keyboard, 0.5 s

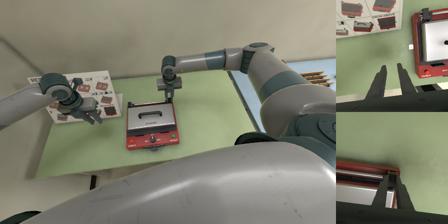R 9 670 466, 1 100 0, 99 -1 13, 19. L -355 584 272, 0 100 0, 99 0 14, 29. Base. Camera 778, 0 87 49, 100 0 0

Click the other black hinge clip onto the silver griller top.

R> r3 z10
